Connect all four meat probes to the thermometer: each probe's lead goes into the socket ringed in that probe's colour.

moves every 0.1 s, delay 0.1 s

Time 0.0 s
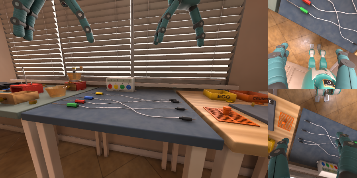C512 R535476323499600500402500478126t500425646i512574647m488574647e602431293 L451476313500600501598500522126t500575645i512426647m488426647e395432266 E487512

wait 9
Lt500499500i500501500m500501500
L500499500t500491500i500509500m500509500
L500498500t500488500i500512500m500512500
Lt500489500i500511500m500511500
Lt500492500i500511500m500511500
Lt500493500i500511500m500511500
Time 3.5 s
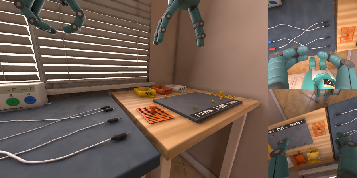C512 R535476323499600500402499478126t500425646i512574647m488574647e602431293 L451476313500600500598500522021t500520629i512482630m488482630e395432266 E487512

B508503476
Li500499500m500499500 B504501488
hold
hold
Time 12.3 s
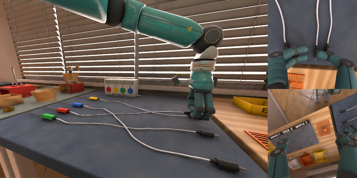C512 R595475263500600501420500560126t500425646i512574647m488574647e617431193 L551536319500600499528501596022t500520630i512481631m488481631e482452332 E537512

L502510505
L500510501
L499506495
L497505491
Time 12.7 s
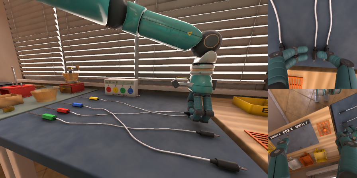C512 R595476263500600501420500560126t500425646i512574647m488574647e617431193 L552539320500600500528500596021t500519629i512481631m488481631e483454332 E537512

L497505490
L497506492t500501501
L498507494
L499508496
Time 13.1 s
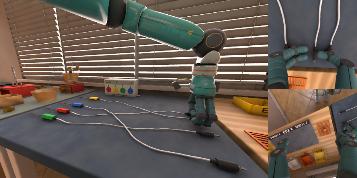C512 R595476263500600501420500560126t500425646i512574647m488574647e617431193 L551539317500600501528499596022t500520629i512481631m488481631e483453332 E537512

L499508498
L499508500
L499508500
hold
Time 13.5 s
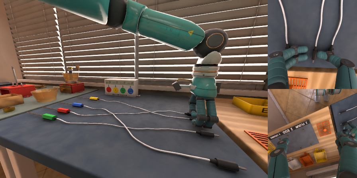C512 R595476263500600501420500560126t500425646i512574647m488574647e617431193 L551540316501600501527498596021t500519629i512481631m488481631e483453332 E537512

L499508501t500502502
hold
hold
hold
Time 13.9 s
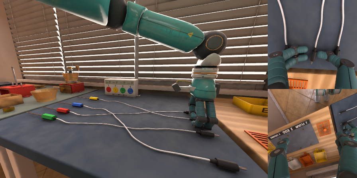C512 R595476263500600501420500560126t500425646i512574647m488574647e617431193 L551541316500600500528500596021t500520629i512481630m488481630e483454332 E537512

hold
hold
L498502501t500497501i500504500m500504500e501497499
L497502501t500496500i500505500
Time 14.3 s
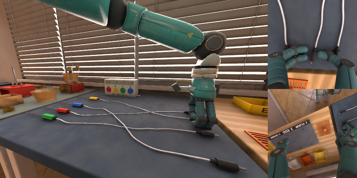C512 R595475263500600501420500560126t500425646i512574647m488574647e617431193 L551541316500600500528500596021t500519629i512481630m488481630e483454332 E537512

L497502501m500505500
Lt500497500i500505500m500505500
Lt500497501i500504501
Li500504501m500504501
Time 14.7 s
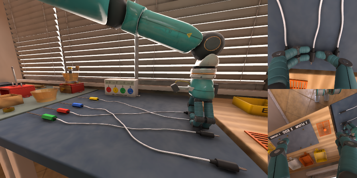C512 R595476263500600501420500560126t500425646i512574647m488574647e617431193 L550541316500600500528500596012t500515629i512487630m488487630e483453332 E537512

Lt500502500i500505500m500499500
Lt500503500i500505500
Li500505500
Lt500496499i500501499m500503499
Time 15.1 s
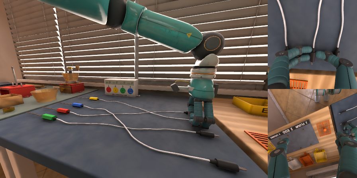C512 R595476263500600501420500560126t500425646i512574647m488574647e617431193 L550541316500600499528501596010t500516629i512492630m488487630e483453332 E537512

Lt500491497i500503498m500507498
L500497501t500487494i500505496m500510496
L499492500i500507496
L495484501500497500500i500508495m500509495
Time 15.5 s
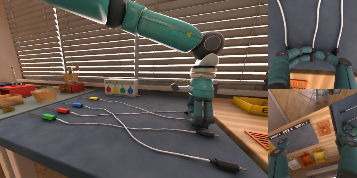C512 R595476263500600501420500560126t500425646i512574647m488574647e617431193 L550541316499600499528501596006t500513629i512492630m488489630e483453332 E537512

L489478504500494500500t500490494i500509495
L480475508500490500500m500510495
L471476513500486500500
L463483518500483500500
